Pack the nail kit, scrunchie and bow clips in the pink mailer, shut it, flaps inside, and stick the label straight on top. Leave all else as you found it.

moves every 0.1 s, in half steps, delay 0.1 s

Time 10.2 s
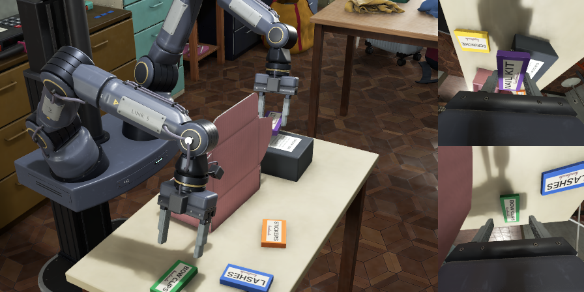C531 R478694469481593469585500447078e422618522 L536683582488592464594499466053e489598654

L420502438501514502500
L428502426501512502500
L434500419500512500500
L438502417500512500500
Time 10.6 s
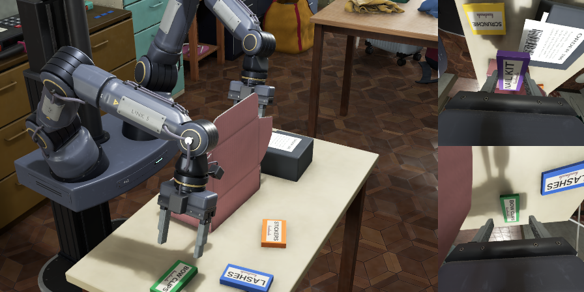C531 R478694469481593469585500447078e422618522 L516683569483592466590500456053e486597649

L439502419498512501500
L439500419498512501500
L438500417500512500500
L446502427500512500500
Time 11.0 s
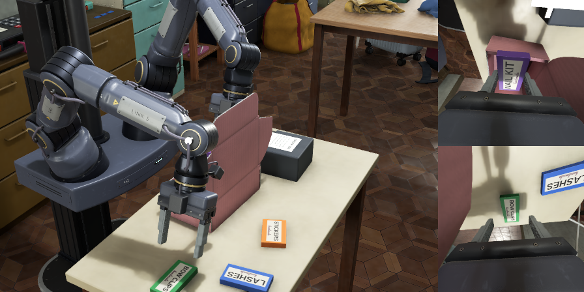C531 R478694469481593469585500447078e422617522 L502684551480592467585500447053e486599637

L457500442498510501500
L472498464
L486498486
L498498501499500498500
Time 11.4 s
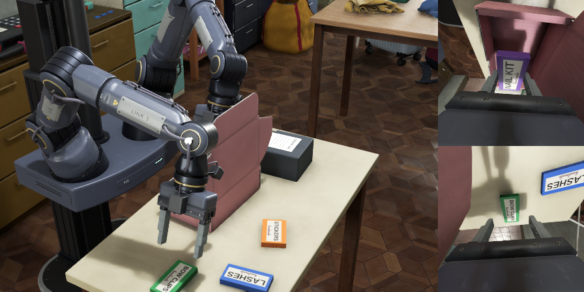C531 R478694469481593469585500447078e422617522 L494684538477592469581500442053e484602626

hold
hold
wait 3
L502500504
hold
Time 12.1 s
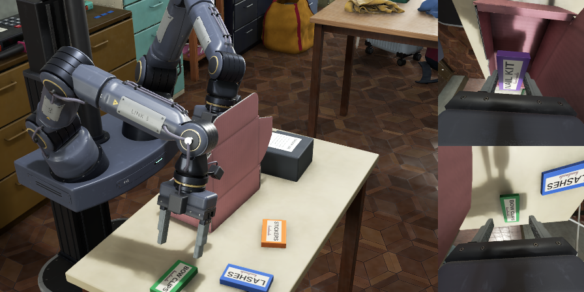C531 R478694469481593469585500447078e422617522 L493684537478592469581500442053e484602626

hold
hold
R496518495 L501526497
R491538489 L504556494498502501500
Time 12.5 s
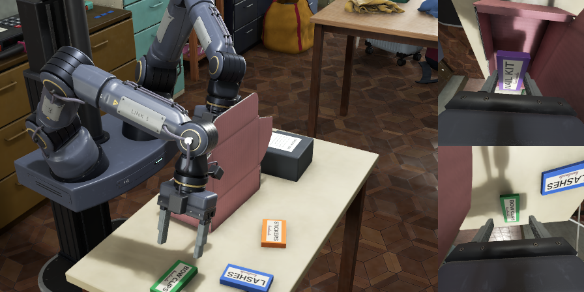C531 R478694469481593469585500447078e422617522 L493685537478592468581499442053e484602626

R489556483 L505584496
R489558483500502500469 L502590499
R488552486 L498578501
R489538489500500500500 L499556503500500500515
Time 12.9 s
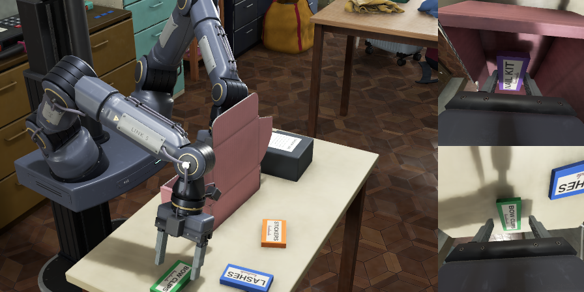C531 R476706465480593470584500446078e423621519 L494703536477592468581500441053e488607620

R493520494 L499530503
hold
hold
hold
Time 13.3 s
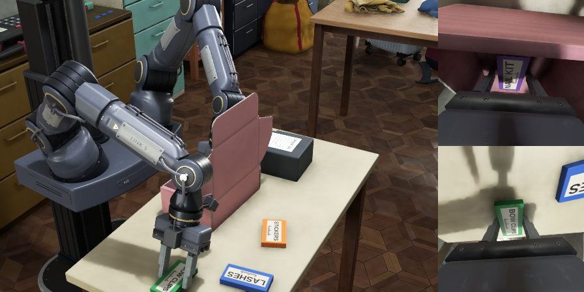C531 R475710464480593470584500446049e424623517 L494709536477592469581500441068e490610617

hold
L499494503
L497470503
R499494503 L496440506e493482525
R499470503500498500500 L496414506
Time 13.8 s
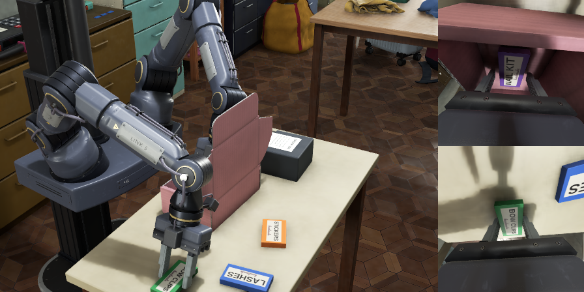C531 R475710464480593470584500446049e424623517 L494705536477592468581500441068e489609618

R501442502500494500500 L494398507500500500518
R503418501500480500500 L489392511501506497500
R501408502500468500500 L487398516503514492500
R493412509500464500500 L490430528503524486500
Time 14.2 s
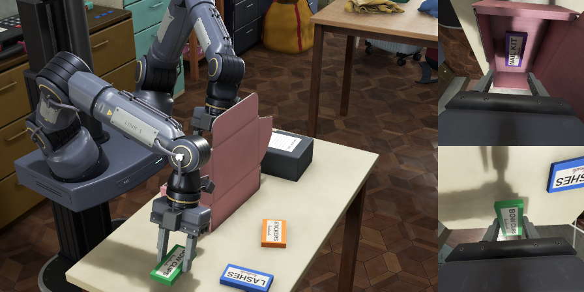C531 R475697463484593468589500455049e420619519 L492683538478593470579499439081e485602626

R484426519500464500500 L496466538504530483500
R471448536500462500500 L503492549506534482500
R461468546500462500500 L509506553508534482500
R451484559500464500500 L513512557507534480500
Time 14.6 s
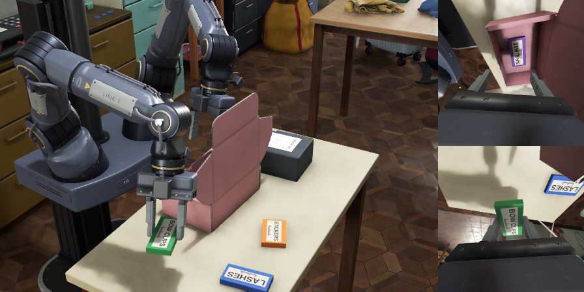C531 R471683469494593465598500482049e409610524 L492677547484596478562492422086e482599632

R452496567500464500500 L513516557505532481500
R466500575500464500500 L515518559505532481500
R484502576500464500500 L516520560505532481500
R506502578500464500500 L516520560506532482500
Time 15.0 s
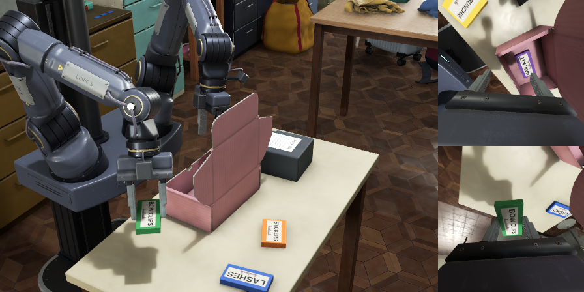C531 R462682483504593464600500510049e394602533 L495680559494599484540488409086e481597639

R525502581500462500500 L516520560506532482500
R544500581501462502500 L518518560505532481500
R554500579501464502500 L517518558505532481500
R560502583500464500500 L517520558507534480500
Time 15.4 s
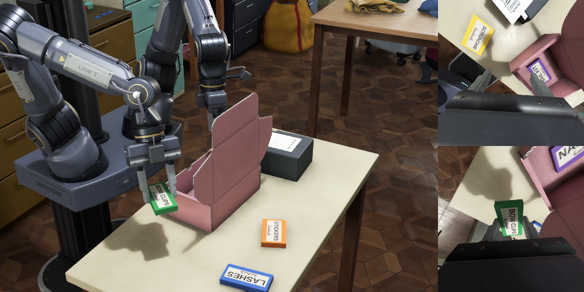C531 R469683500513593466593501538049e390599538 L499685572504599488514488402086e479595647

R559502582502464499500e523506488 L517518558508532482500
R560500583502462499500e528508484 L515518559506532482500
R559500580500464500500 L515518557505532481500
R559502582500464500500 L515518557505532481500
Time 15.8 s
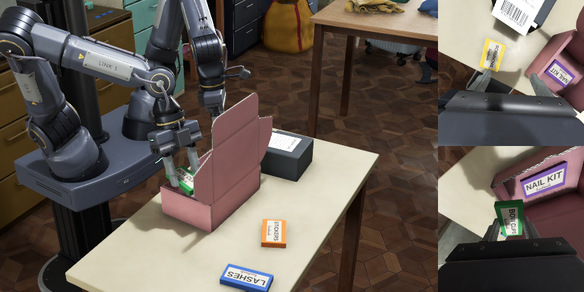C531 R482684518522593472579500562049e395600536 L503689584516598490488492401086e478594655

R559502582502464499500 L516518556506532482500
R546500565501470497500 L515514546505526485500
R536498550499476498500 L508510536504520488500
R520498528 L504504520
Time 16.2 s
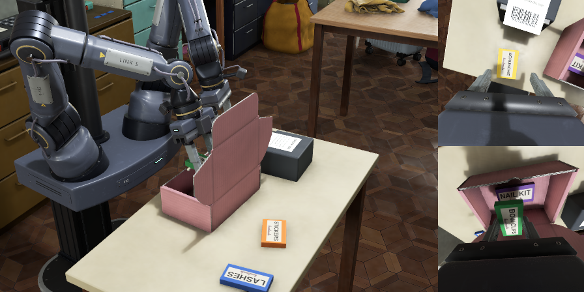C531 R494684534528593478561500579049e404602534 L506693595526596489466498406086e475593664

R506498508500496500500 L500500506501502497500
L498500501
hold
hold
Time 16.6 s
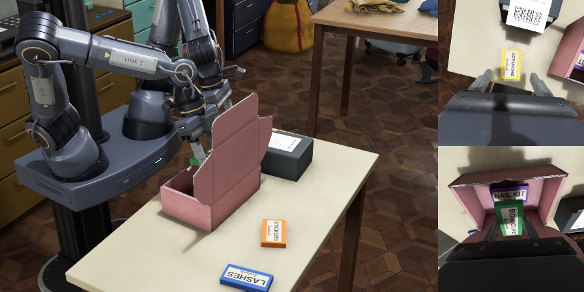C531 R496684536529593479558500581049e406603534 L506694596527596489463500407086e475593666

hold
R498500501 L497498499
hold
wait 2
R502522499
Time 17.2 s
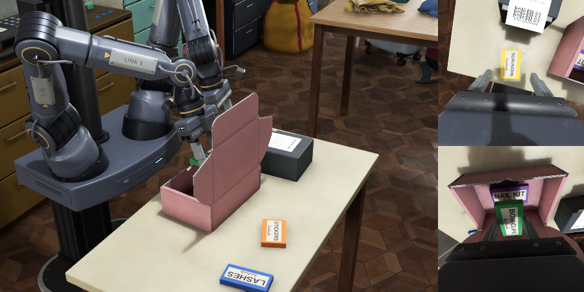C531 R496684536529593479558500581049e406603534 L506694596527596489463500407086e475593665

R505548496 L500502500
R505570496 L506520498
R502580499 L509538496500498500500
R500570500 L513554495
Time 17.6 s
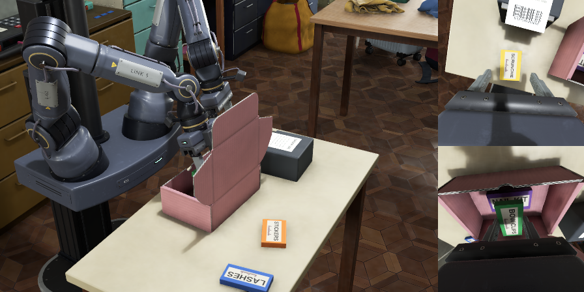C531 R497696535529593479558500581049e411605532 L507697596527596489464500407086e476593664

R498546501499500498514 L517560493500498500468
R498524501 L513552495
L509540496
L504520498
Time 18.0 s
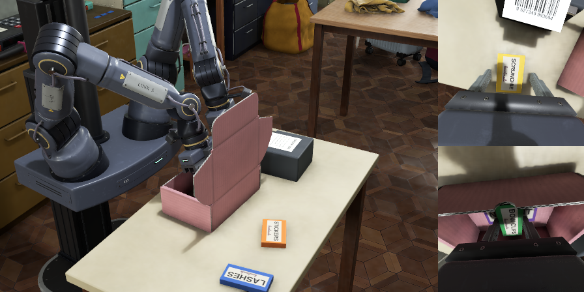C531 R497705535530593479558500581049e416608530 L510708594527596490465500406085e480595652

R497492503
R497470503
R495444504
R490418502503502501500
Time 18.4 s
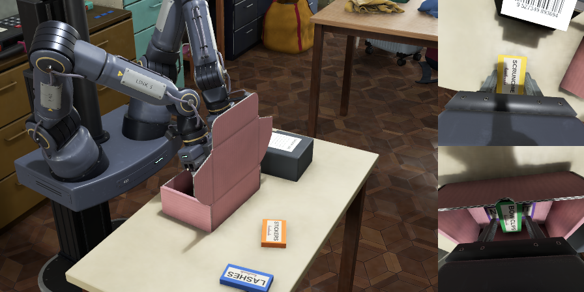C531 R497703535530593479558500581063e415607531 L511710594527596490465500406056e481595650

R487402501504506500469 L499494503
R480404493507518501500 L500472500
R473416487512528502500 L500444500500502500500
R472436484514532503500 L498418501500506500500
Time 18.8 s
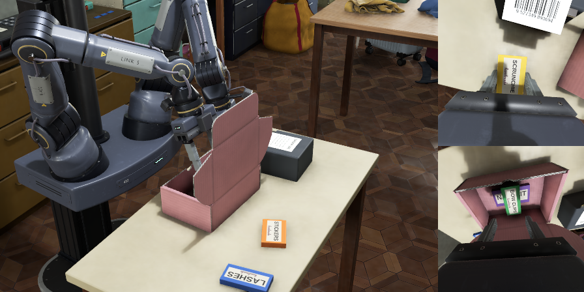C531 R494683535528594480564498577063e405602534 L511708594527596490465500406056e481595652

R473450481514534503500 L498402496500508500500
R472460479514534503500 L491406473500510500500
R472464479514534503500 L484422446500512500500
R476466478514534503500 L479452422500512500500
